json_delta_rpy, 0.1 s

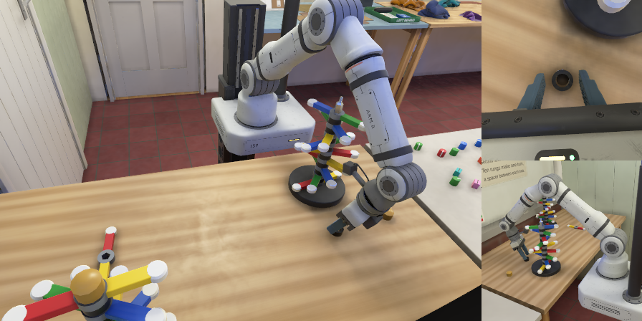R 583 42 919, -34 -15 -93, -40 92 0, 47. Base. Camera 983 -379 1522, -73 26 -63, 30 95 5

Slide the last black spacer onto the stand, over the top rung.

{"arm": {"position": {"x": -0.3, "y": -0.2, "z": -4.2}, "grip": 0.26}}
